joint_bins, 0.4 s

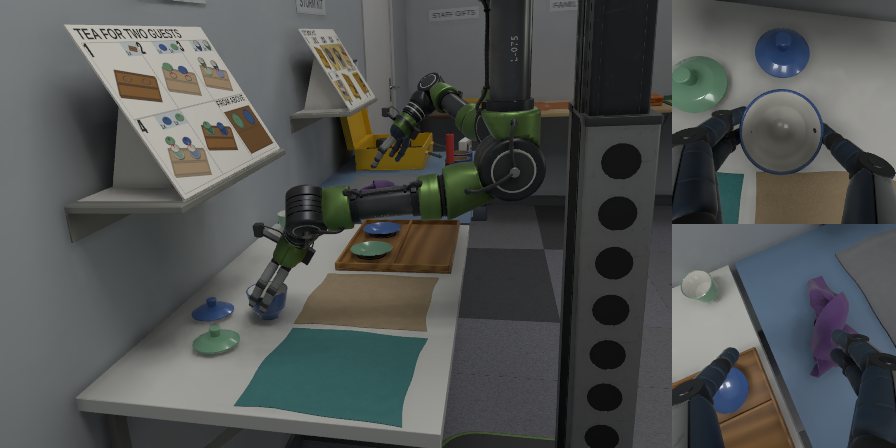R joints 58 -9 116 52 -104 54, 392 -467 182, 52 -20 -83, -34 -94 1, 101, tips 0 -60 146, 12 59 147, -12 59 147. L joints 8 -8 93 48 -69 58, 521 196 49, 53 0 -85, 0 -100 0, 68, tips 0 41 145, 12 -44 147, -12 -43 147. Torso joints 738. Base. Camera 93 1190 511, 26 -92 -29, -97 -25 -7

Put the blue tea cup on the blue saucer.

128 128 128 128 128 128 207 128 128 128 128 128 128 128 128 128 123 125 135 126 130 135 108 128 128 128 128 128 128 128 128 128 128 128 128 128
